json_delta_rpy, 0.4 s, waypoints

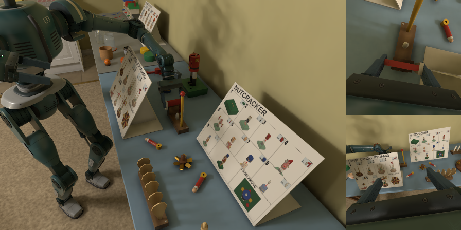R 378 -152 1155, 55 73 -41, 81 -58 6, 110. L 565 289 838, 38 -32 -87, -63 -77 0, 79. Base. Camera 1014 -487 1474, -40 68 -62, 86 51 0

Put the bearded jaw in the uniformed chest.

{"left": {"position": {"x": 2.1, "y": 4.5, "z": 33.4}, "grip": 0.60}, "base": {"forward": 0.1, "left": -0.1, "turn_left": 0.0}}
